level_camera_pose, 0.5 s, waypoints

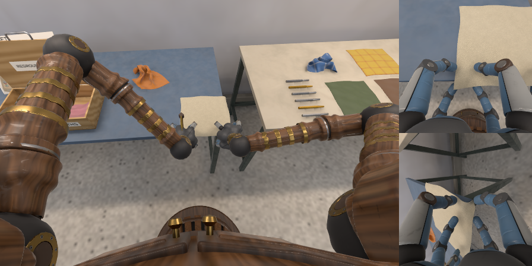R 140 788 481, -4 74 67, -67 47 -57, 62, tips 0 -41 178, 41 0 179, 0 41 179, -41 0 179. L -80 789 470, -4 74 67, 67 -47 57, 62, tips 0 41 179, 41 0 178, 0 -41 179, -41 0 179. Base. Camera 794, 0 86 52, 100 0 0
R535697370496574567433547443062t500500500i500500500m500500500r500500500 L480697368496574567567453557062t500500500i500500500m500500500r500500500 B500500500

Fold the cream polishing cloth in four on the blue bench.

R535696371496574567433547443050t500506499i493500499m500493499r507500499 L480696368496574567567453557052t500495500i495500500m500504500r505500500
